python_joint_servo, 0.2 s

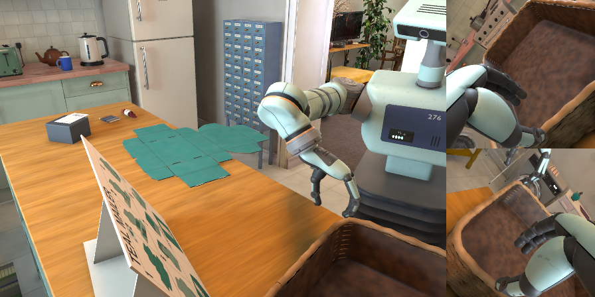R joints 99 35 -42 41 134 -105 -20, 664 -98 169, 2 8 -100, 15 98 9, 44, tips 13 11 104, 18 68 106, 4 67 105. L joints 92 53 -50 99 93 -103 85, 608 112 169, 9 -1 -100, -98 15 -9, 44, tips 13 -11 105, 18 -68 106, 4 -67 106. Torso joints 177. Base. Camera 1210 14 522, -77 -49 -41, -53 85 -1
right.servo_j([1.730, 0.619, -0.729, 0.717, 2.346, -1.833, -0.352])
right.gripper.move(0.044)
right.move_thumb(0.013, 0.011, 0.104)
right.move_index(0.018, 0.068, 0.106)
right.move_middle(0.004, 0.067, 0.105)
left.servo_j([1.611, 0.926, -0.867, 1.729, 1.616, -1.806, 1.490])
left.gripper.move(0.044)
left.move_thumb(0.013, -0.011, 0.105)
left.move_index(0.018, -0.068, 0.106)
left.move_middle(0.004, -0.067, 0.106)
torso.move(0.177)
base.move(0.000, 0.000, 0.000)

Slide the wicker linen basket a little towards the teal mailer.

right.servo_j([1.724, 0.611, -0.728, 0.702, 2.338, -1.826, -0.370])
right.move_thumb(0.013, 0.011, 0.105)
left.servo_j([1.600, 0.919, -0.870, 1.726, 1.599, -1.796, 1.485])
left.move_index(0.017, -0.068, 0.106)
